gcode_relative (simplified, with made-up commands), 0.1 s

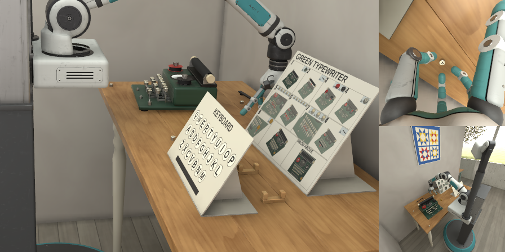R 721 4 32, 0 0 -100, 9 100 0, 45, tips 0 -31 147, 111 -36 131, 18 25 146, -18 25 147, -109 -35 133. Base. Camera -42 -1616 580, 27 91 -33, 96 -26 7

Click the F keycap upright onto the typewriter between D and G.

G91 G1 X0.0 Y0.0 Z0.0 A0.0 B0.1 C0.1 S44.7
M100 (little) 2.3 0.1 2.3
